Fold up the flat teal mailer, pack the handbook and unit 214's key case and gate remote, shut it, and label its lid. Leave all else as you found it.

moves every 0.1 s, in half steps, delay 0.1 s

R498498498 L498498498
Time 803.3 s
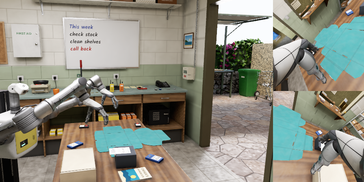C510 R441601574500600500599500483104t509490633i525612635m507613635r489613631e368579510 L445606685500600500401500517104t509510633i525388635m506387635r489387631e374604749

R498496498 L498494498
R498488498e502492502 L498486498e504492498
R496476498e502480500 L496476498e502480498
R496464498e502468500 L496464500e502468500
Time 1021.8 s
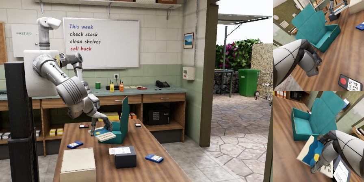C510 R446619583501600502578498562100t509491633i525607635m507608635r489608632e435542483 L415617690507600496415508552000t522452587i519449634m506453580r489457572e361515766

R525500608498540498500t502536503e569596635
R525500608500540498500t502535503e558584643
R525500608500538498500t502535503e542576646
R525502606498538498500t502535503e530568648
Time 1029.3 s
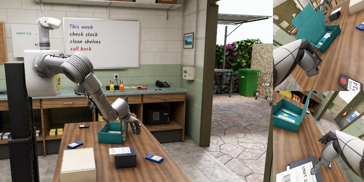C510 R494618560501600504553496585104t509489633i525613635m506613635r489614631e441513483 L415617690507600496415508552000t522452587i519449634m506453580r489457572e360514766

R602500483496502500500
R602502483496502500500e555506559
R590516485496502500500
R564544487
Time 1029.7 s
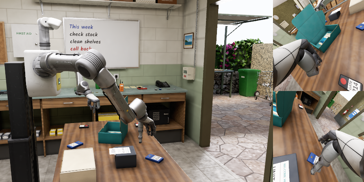C510 R516619557500600502553499585104t509489633i525613635m506613635r489614631e452511494 L415617690507600496415508552000t522452587i519449634m506453580r489457572e360515766

R538548494498502500500
R512528496
R500506498
hold
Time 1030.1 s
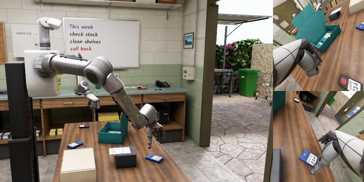C510 R526626556499600500554500584104t509489633i525613635m506613635r489614631e458519501 L415617690507600496415508552000t522452587i519449634m506453580r489457572e360515766

hold
hold
hold
R498500502
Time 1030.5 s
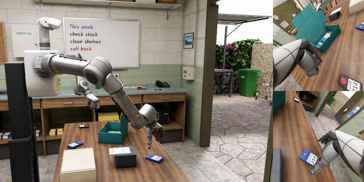C510 R526626555500600500554500584104t509489633i525613635m506613635r489614631e457519501 L415617690507600496415508552000t522452587i519449634m506453580r489457572e360515766

hold
R496498500
hold
hold
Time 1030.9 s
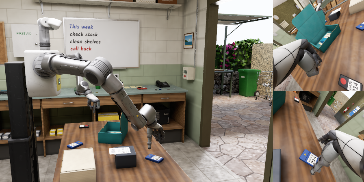C510 R526627556500600500554500584104t509489633i525613635m506613635r489614631e457519501 L415617690507600496415508552000t522452587i519449634m506453580r489457572e360515766

hold
hold
hold
hold
Rt500501500m500499500r500499500
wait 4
R498536498500504500500t501505501i500498501m500497501r500498500
R500574494500508500500t501508501i500495501m500494501r500494500
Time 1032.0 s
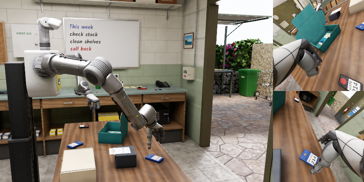C510 R526627556500600500554500584104t509490633i525613635m506612635r489613631e457519501 L415617690507600496415508552000t522452587i519449634m506453580r489457572e360515766

R498590494t502511501i500492501m500491500r500491500
R498580496500504500500t502511500i500490500m500490500r500490500
R498558500t501504500i500490500m500490500r500495500
R498536500t501503500i500497500m500495500r500495500
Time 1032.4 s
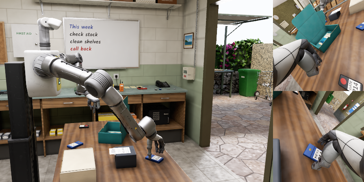C510 R526645555498600500558501582082t511503634i524602636m506602635r489602631e457533504 L415617690507600496415508552000t522452587i519449634m506453580r489457572e360515766

R498514500i500497500m500497500r500495500
R496504500500500498500t500505500i501500500m501500500
Rt501514500i500495500m500498500
Rt501523498i499489500m500494499
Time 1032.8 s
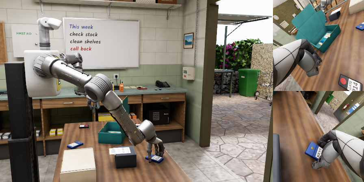C510 R526648555499600500558500582075t511507634i525598636m506598635r489597631e457538505 L415617690507600496415508552000t522452587i519449634m506453580r489457572e360515766

Rt500499500i500501500m500498500r500498500
Rt499494500i500501499m500497500r500495500
Ri501499499m500495500r500495500
R498498500i500497500m500495500r500495500
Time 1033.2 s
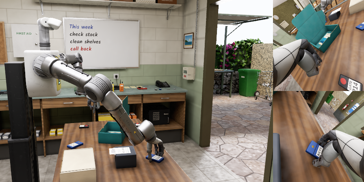C510 R526648555500600500558500582067t512512634i525595635m506594635r489594631e456538504 L415617690507600496415508552000t522452587i519449634m506453580r489457572e360515766

Ri500495500m500495500r500495500
Ri500494500m500495500r500495500
Ri500495500m500495500r500495500
Ri500495500m500495500r500495500
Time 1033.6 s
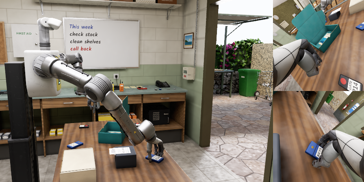C510 R526648555500600500558500582061t512511634i525588635m506588635r489588631e456538504 L415617690507600496415508552000t522452587i519449634m506453580r489457572e360515766

Ri500495500m500495500r499495500
Ri500495500m500495500r499495500
Ri500495500m500495500r500495500
Ri500495500m500495500r500495500
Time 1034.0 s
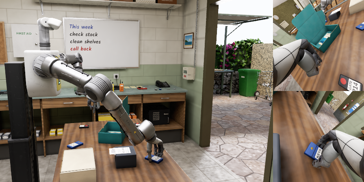C510 R526648555499600500558500582055t512511634i525582635m506582635r488582631e456538504 L415617690507600496415508552000t522452587i519449634m506453580r489457572e360515766

Ri500495500m500495500r500495500
Ri500495500m501500500r500495500
Rt501507500i500498500m500499500
Rt502521498i499493498m500496498r500498500
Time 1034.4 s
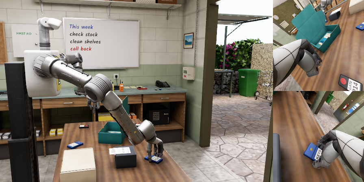C510 R526648555499600500558500582053t512509634i525578636m506578635r489576631e456538504 L415617690507600496415508552000t522452587i519449634m506453580r489457572e360515766

Rt503533495i499487497m500492498r500497499
Rt503535494i499483496m500491498r500495499
R498490500t503535493i499481495m500489497
R498452500t503534493
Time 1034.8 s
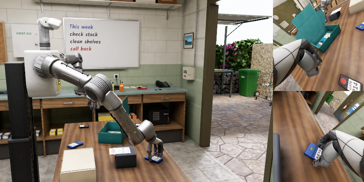C510 R526648555499600500558500582050t512512634i525578635m507578635r488577632e456538504 L415617690507600496415508552000t522452587i519449634m506453580r489457572e360515766

R498412500t503535493
R490388500t503535493
R476390504t503535493
R446416511500496502500t503535493
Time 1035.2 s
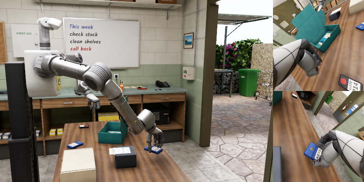C510 R525630555500600500558500582049t512512634i525578635m507578635r489577632e456525500 L415617690507600496415508552000t522452587i519449634m506453580r489457572e360515766

R414448519500490502500t503535493
R396474521500488502500t503535493
R390488521500488500500t503535493r500494498
R386494523502488502500t503535493
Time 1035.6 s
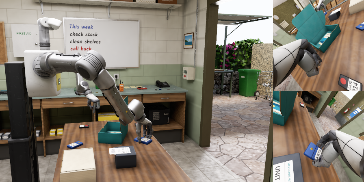C510 R508621558500600499553501585049t512512634i525578635m507578635r489577632e451512493 L415617690507600496415508552000t522452587i519449634m506453580r489457572e360515766

R388494523502488502500t503535493
R388496523500488502500t503535492r500495499
R388496523500488500500t503535493
R388494525500490500500t503535493
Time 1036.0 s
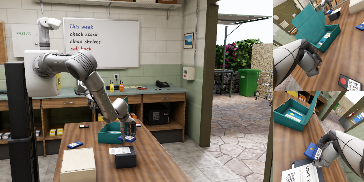C510 R484620563500600499545501589049t512512634i525578635m507578635r489577631e443511485 L415617690507600496415508552000t522452587i519449634m506453580r489457572e360515766

R388496523500490502500t503535493
R388496523502488502500t503535493
R390496525502488502500t503535493
R396496535500488502500t503535493e500516500
